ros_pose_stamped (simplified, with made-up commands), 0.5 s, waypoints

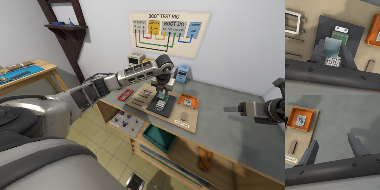R 546 -162 121, 57 31 -76, 47 -88 0, 70. L 536 169 74, 29 3 -96, 8 -100 -1, 37. Base. Camera 112 44 436, 64 39 -66, 52 -85 0
right_pose: {position: {x: 0.5461, y: -0.1621, z: 0.1210}, orientation: {x: -0.910, y: -0.228, z: -0.336, w: 0.084}}
right_gripper: {position: 0.0702}
left_pose: {position: {x: 0.5361, y: 0.1690, z: 0.0736}, orientation: {x: -0.988, y: -0.039, z: -0.147, w: 0.009}}
left_gripper: {position: 0.0373}
base: {forward: 0.0000, left: 0.0000, turn_left: 0.000}

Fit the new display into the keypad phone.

right_pose: {position: {x: 0.5461, y: -0.1619, z: 0.1211}, orientation: {x: -0.910, y: -0.229, z: -0.336, w: 0.084}}
left_pose: {position: {x: 0.5470, y: 0.1526, z: 0.0569}, orientation: {x: -0.986, y: -0.026, z: -0.163, w: 0.005}}
left_gripper: {position: 0.0343}
base: {forward: -0.0001, left: 0.0000, turn_left: 0.000}
